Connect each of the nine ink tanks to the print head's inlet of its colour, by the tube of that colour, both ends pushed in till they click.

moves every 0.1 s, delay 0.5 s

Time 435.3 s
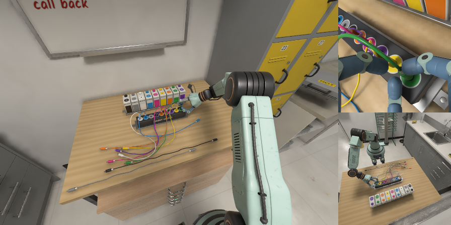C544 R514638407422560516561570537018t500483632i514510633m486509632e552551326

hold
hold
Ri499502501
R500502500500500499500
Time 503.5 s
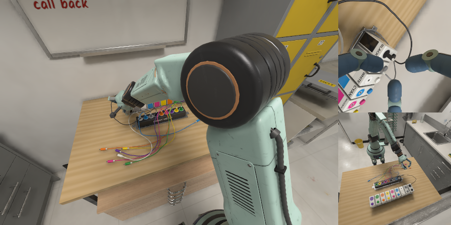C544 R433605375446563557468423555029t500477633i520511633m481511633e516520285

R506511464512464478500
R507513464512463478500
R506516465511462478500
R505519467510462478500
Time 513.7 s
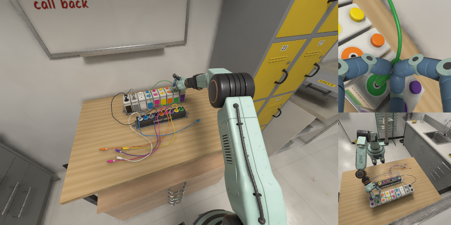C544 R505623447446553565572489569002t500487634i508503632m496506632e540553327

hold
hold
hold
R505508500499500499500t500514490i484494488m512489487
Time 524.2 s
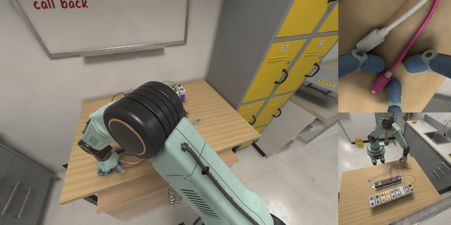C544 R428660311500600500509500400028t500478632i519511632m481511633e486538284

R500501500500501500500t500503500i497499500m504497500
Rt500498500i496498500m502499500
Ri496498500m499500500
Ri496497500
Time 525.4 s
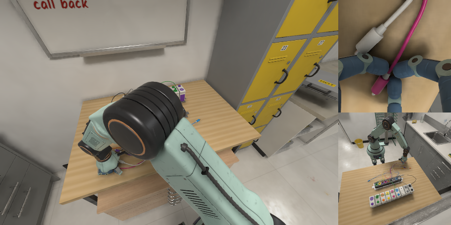C544 R428660311500600500497500400010t500484632i505503632m486508632e486538284

Rt500506497i494496494m508496495
Rt500506498
Rt500503499i496497497m503498499
Rt500502500i498498499m500499501
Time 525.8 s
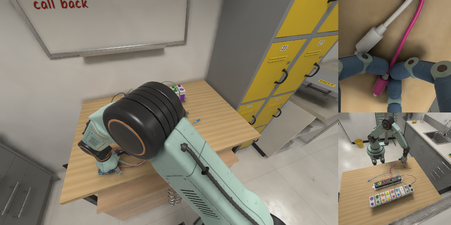C544 R428660311500600500497500400008t500483632i502501633m486508632e486538284

hold
Ri497498498m502499499
Rt500503498i496497497m503498498
hold
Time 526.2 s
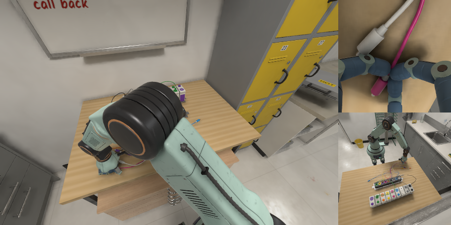C544 R428660311500600500497500400003t500486632i502502631m490506630e486538284

R501500498t500504498i495497496
R504498494m503498498
R508496490i496497497
R512493484t500502499i497497498m501499499
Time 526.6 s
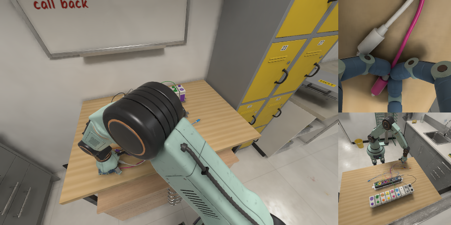C544 R428660311500600500497500400003t500486632i502502632m490506632e486538284

R514490481
R517487481
R518484485t500503499
R521478492
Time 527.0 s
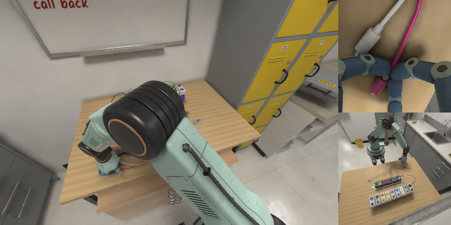C544 R429660309500600500497500400003t500486632i502502632m490506631e486537284

R523473497
R524472499m502498499
R522474499
R517479500i496497497m503498499
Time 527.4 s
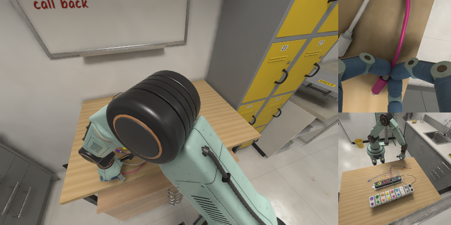C544 R436655302499600500497500400003t500486632i502502632m490507631e491530279

R512486500i497497497
R506493500
R501498500
Ri496497497
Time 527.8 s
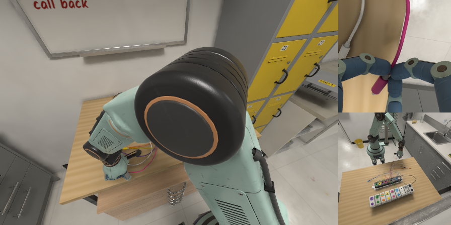C544 R446643300499600500497500400003t500486633i502502633m490506632e503521275

hold
hold
hold
R504497504500501500500
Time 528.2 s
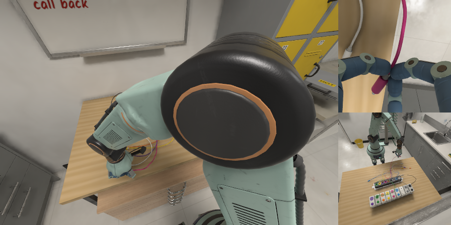C544 R450638300499600500497500400003t500486633i502502633m490506632e510517273

R510494510500504501500
R517490516499511502500
R523487521498517503500
R526485523497525504500
R527484524497531506500
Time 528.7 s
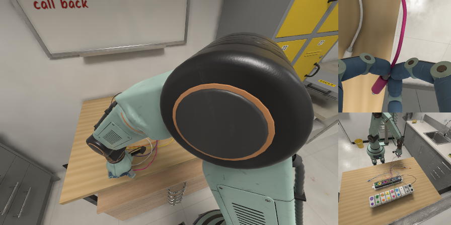C544 R450638300500600500497500400003t500486633i502502633m490506632e510517273

R527484525497533507500t500504498
R527484525497534507500i495496496m503498498
R527484525497535506500t500505497m504497497
R526484526497535507500i494496495m505497497
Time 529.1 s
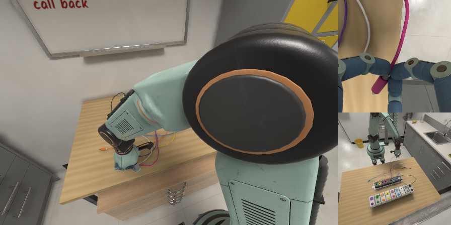C544 R457634306497600499482498402003t500486633i502502633m490506632e516515273

R523484528497534508500t500506497i493495494m505496496
R521485530497533508500t500506496i492495493m506496495
R517486535497534508500m506496496
R512487539496534509500t500506496
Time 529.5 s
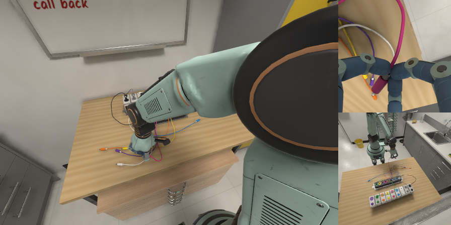C544 R468627317485599498438489422003t500486633i502502633m490506632e527511271

R507488543496533511500
R503490545496532512500
R501490547495532513500
R499490550495532514500
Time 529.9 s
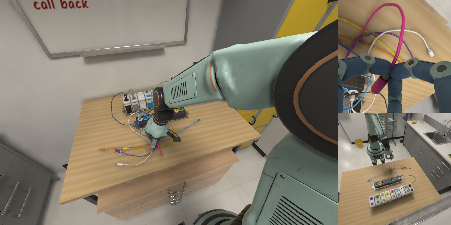C544 R479619330473596504409476465002t500487633i502502633m491506631e534509268

R497490551495531514500
R495490553494531516500
R492492553493529517500
R491493555493528518500
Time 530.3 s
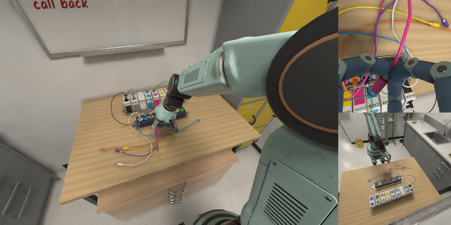C544 R482614349462591514409460514002t500487633i502502633m491506631e535511272

R488494557492528520500
R486495556492527521500
R484495557492527522500
R484496558491526523500
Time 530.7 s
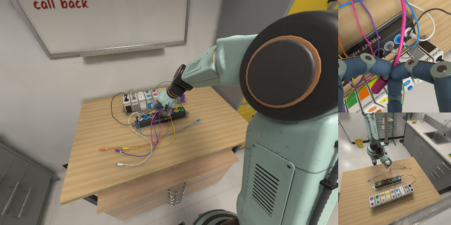C544 R481609372452584526438446557002t500487633i502502633m491506631e533514283

R483499558491525524500
R484504556491523524500
R485513549490521523500
R488523539490518520500
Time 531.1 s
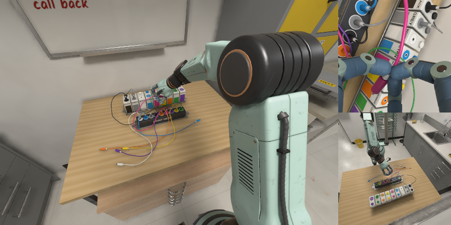C544 R476606397443572538484445582002t500487633i502502633m491506631e531523297

R491529527492513515500
R494529515494508510500
R496522506497504505500
R498513502t500505497i493495495m504497497
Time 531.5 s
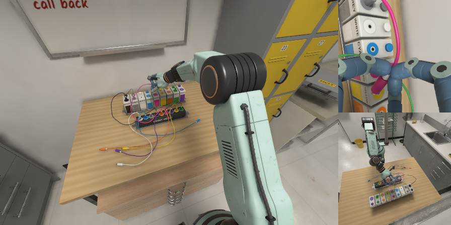C544 R469605422437558551534461586002t500487633i502502633m491506631e528536312

R499506500t500504498i495497496m502498498
Rt500503498i496497497m501499499
hold
hold
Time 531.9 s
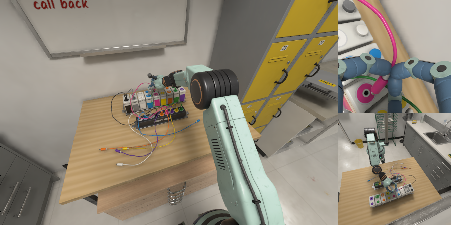C544 R465617435435551557558484580002t500487633i502502633m491506631e525549322

R500499500
R501499499
hold
R502500499
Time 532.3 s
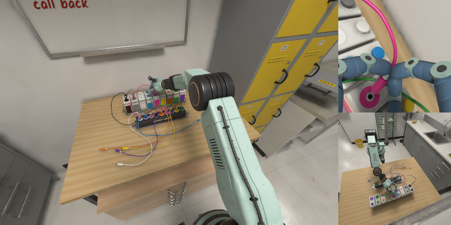C544 R465620436435550557559485579002t500486633i502502633m490506632e524551324

hold
R501500499
hold
hold
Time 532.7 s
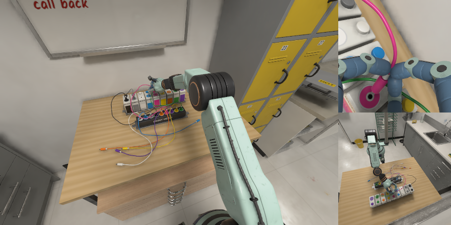C544 R465620436435550557559485579002t500486633i502502633m490506632e525551323

R500504501
R500508502
R500509501
R500507500
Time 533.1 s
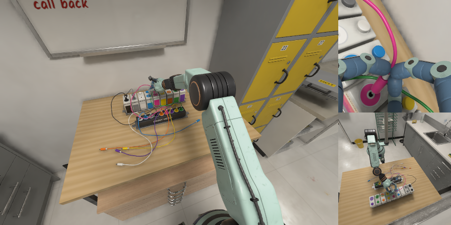C544 R466620435435550557559485579003t500486633i502502633m490506632e525551323

R502505499498500500500
R505504498495500500500
R508504497494500500500t500504498m502498498
R509505497494500499500i495497496m503497498
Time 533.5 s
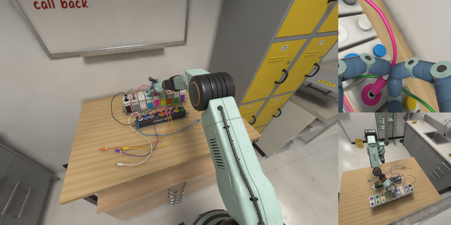C544 R466622436435550557559485580003t500486633i502502633m490506632e525552324

R508505498493500499500t500505497i493496495
R507504498493500500500m503497498
R507505498494500499500i491496493
R506505498494500499500m502497498
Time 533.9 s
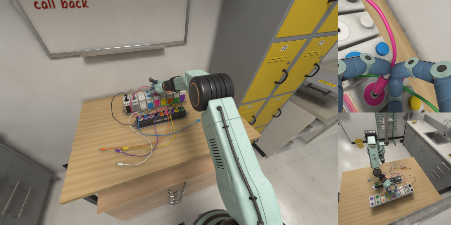C544 R466623435435552556559488580003t500486633i502502633m491507632e525552325

R504506498
hold
hold
hold
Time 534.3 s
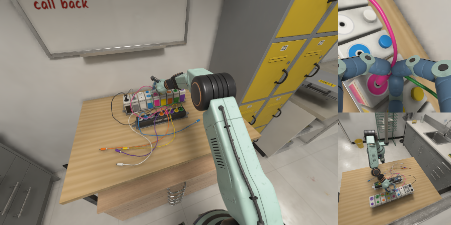C544 R469623434435557551559495581003t500486633i505502634m493506631e526552325

R501509501499499499500t500510494i485492489m507494494
R502511502t500516489i478488479m515490487
R502514502499500499500t500520484i474486471m519487480
R502517501
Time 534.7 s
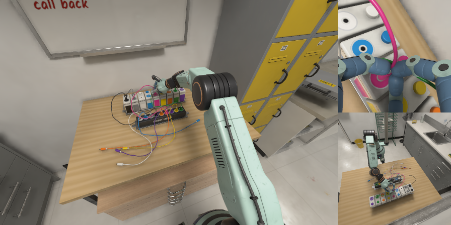C544 R470623434436559548559498581003t500486633i505502634m493506630e527552325

R502521501
R502523501i474487474m518488481
R501520501
R501519501
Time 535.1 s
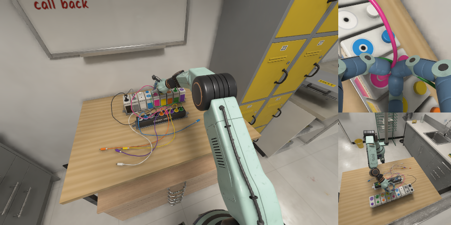C544 R470624434435560547558499581002t500486633i505501633m494505630e527553326

R500511502
R500502502
R500500502
hold
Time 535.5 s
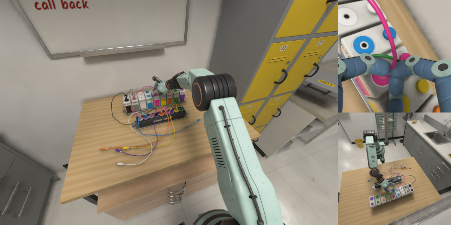C544 R471625434435559548559499581001t500486632i504501631m494505630e527553327

hold
Rt500520484i475488474m519488480
Rt500518487i477488476
hold
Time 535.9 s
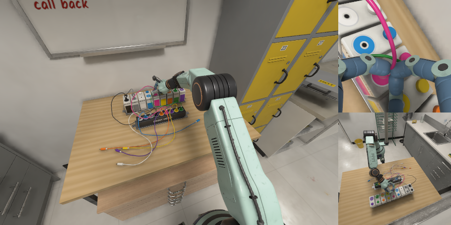C544 R471625433436561547559499581001t500487633i504501632m494505630e527553326

R501504500t500511492i486493485m513493487
R501503500t500498499i504503497m499501497
Rt500488502i518511501m488506501
R501502500t500487503i521512502m488506502
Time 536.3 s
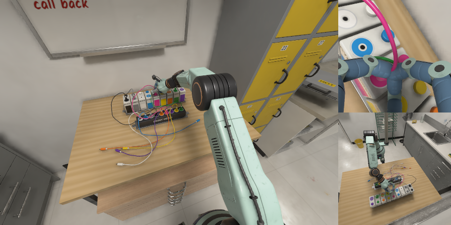C544 R471624434436560547559499581000t500490631i500499631m494503631e527553325

R502499499t500488502i520512502m490505503
R502496499t500495500i509505501
R503492497501499499500t500500499i502501500
R505486493503497497500i498499500
R505476486507492493500
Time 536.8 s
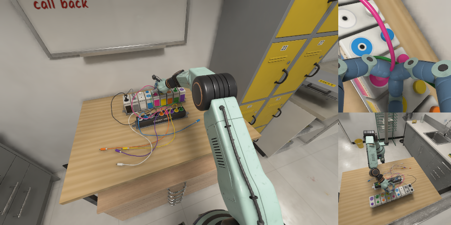C544 R471624434436561547559499581004t500486631i505503630m491507630e527553325

R504468479511486488500
R499464469515480484500
R492467460517474480500
R486476453518469478500
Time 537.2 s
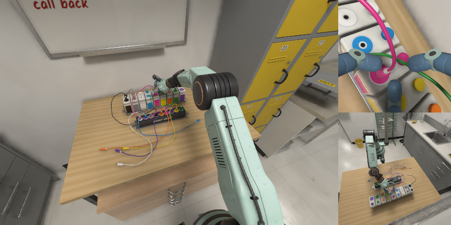C544 R472622433436561547558498581032t500476633i522513632m481511633e528551324

R481487449517467477500
R478497446516465478500
R477503444515463479500
R477507444514462480500
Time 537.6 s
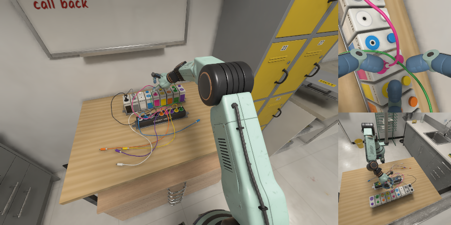C544 R473609424437564545539475589030t500477632i520512632m481511633e529539315

R477509445513462481500
R478510447513462482500
R479510448513461483500
R480512450512460484500
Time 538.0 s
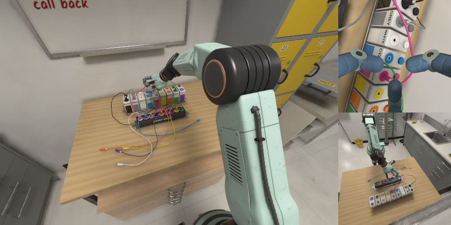C544 R466603402441573534482447583030t500477632i520512632m481511633e527527302

R480515451511460485500
R480520453509460486500
R481523456508459486500
R482528458508459487500
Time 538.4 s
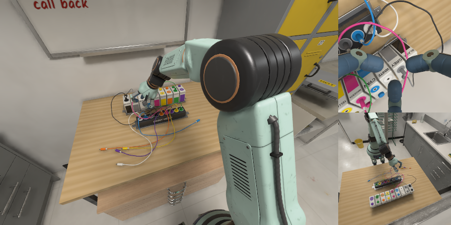C544 R456606377449584520428446544030t500477632i520512632m481511633e524521292

R483530459507459487500
R483531460506458487500
R484532462505459488500
R485532464505460489500
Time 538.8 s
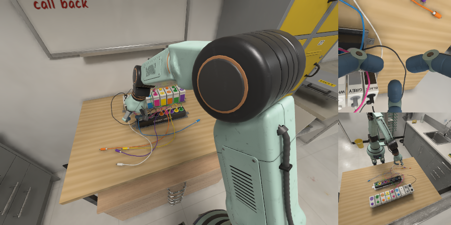C544 R448613355462592508408463483030t500477632i520512632m481511633e519519287

R486530466504462490500
R487526470503468492500
R490521477502477494500
R494514485501486496500
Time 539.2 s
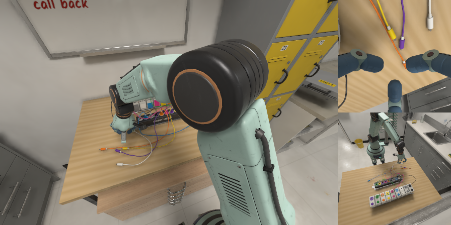C544 R440626336479598500433486427030t500477632i520512632m481511633e510523286

R497508492500493498500
hold
R500501499
hold
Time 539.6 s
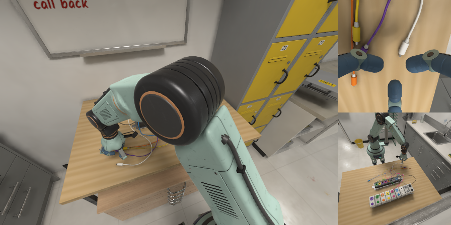C544 R435639321495600499482499402030t500477632i520512632m481511633e499528284

hold
R500500501500504500500
R500500501500509500500
R500500501500517500500
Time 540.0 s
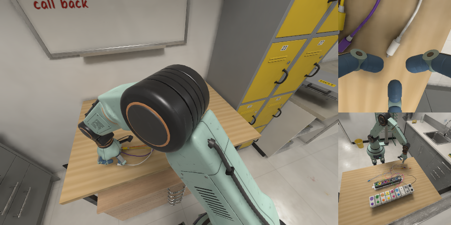C544 R433644317500600500496500400030t500477632i520512632m481511633e495530283

R501499501500526500500
R501499501500534500500
R500500501500538499500
R500501501500541499500
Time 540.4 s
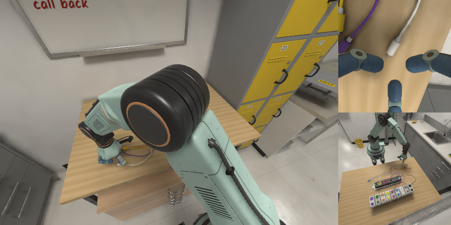C544 R433644317500600500491500400030t500477632i520512632m481511633e495530283

R500500500500542500500
R500500500500542500500
R500500500500542499500
R500500500500542499500
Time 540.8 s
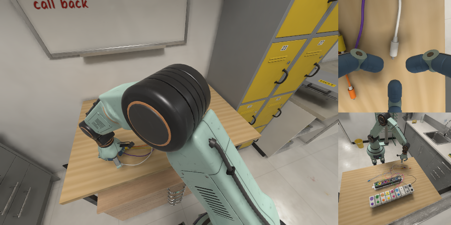C544 R433644318499600500451500413030t500477632i520512632m481511633e495530283

R500500500501542500500
R500500501501542500500
R500500501500542500500
R500500500500542500500
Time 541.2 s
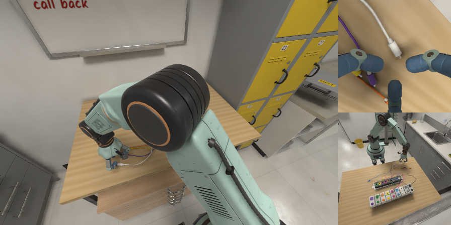C544 R433644318500600500408500460030t500477632i520512632m481511633e495530283

R500500500500542500500
R500500500500542500500
R501500500500542500500
R501500501500542499500
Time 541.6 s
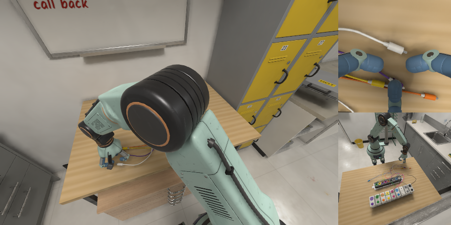C544 R433644318500600500403500523030t500477632i520512632m481511633e495530283

R500500501500541499500
R500500501500536500500
R500500501500529500500
R501500501500521500500
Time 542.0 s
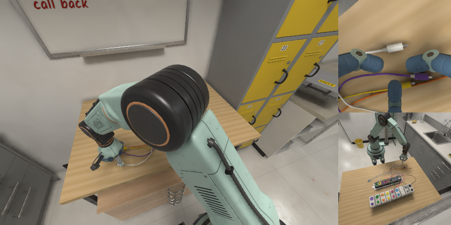C544 R433644318500600500435500576030t500477632i520512632m481511633e495530284

R501500501500513500500
R500499500500506500500
hold
R500500500
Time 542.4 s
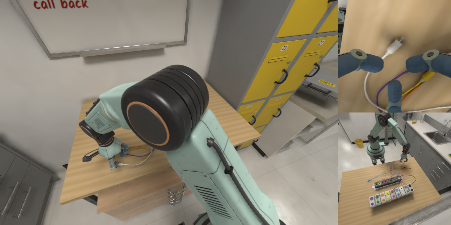C544 R433644318500600499487501599030t500477632i520512632m481511633e495530284

hold
hold
R499500499500496500500
R498500499500491500500
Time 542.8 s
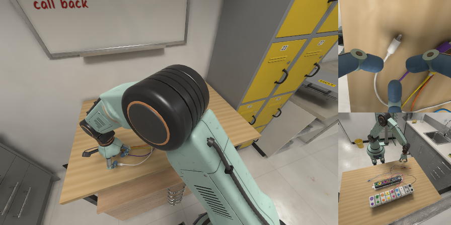C544 R434644318500600499505501600030t500477632i520512632m481511633e495530284

R498500499500483500500
R499500499500475501500
R499500499500467501500
R499500499500461500500
R499501499500459500500
R500501500500458501500
